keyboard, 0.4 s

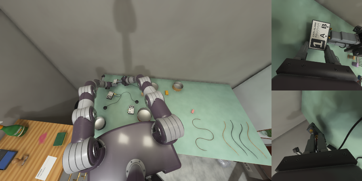R -190 783 640, -86 47 22, 36 84 -40, 14. L -239 807 609, 52 73 44, 85 -47 -22, 54. Base. Camera 846, 0 83 56, 100 0 0

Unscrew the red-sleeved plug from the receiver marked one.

R> i1 x14 L> x10
